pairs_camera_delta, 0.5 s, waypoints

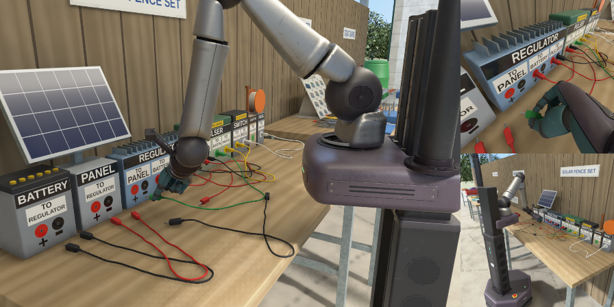R -198 112 968, -56 77 31, 15 -27 95, 2, tips 15 35 125, 16 60 125, 7 44 68, -10 40 60, -21 40 54. Base. Camera 425, 0 -96 -27

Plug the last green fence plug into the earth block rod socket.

position x=+59 y=-64 z=+88 rotation rx=+0.0 ry=+3.9 rz=+1.0 grip=-2 thumb thumb_x=+1 thumb_y=+8 thumb_z=-2 index index_x=+1 index_y=-7 index_z=-2 middle middle_x=+0 middle_y=+1 middle_z=-5 ring ring_x=-1 ring_y=+2 ring_z=-3 little little_x=+0 little_y=+1 little_z=-3 | base forward=+0 left=+0 turn_left=+0.0
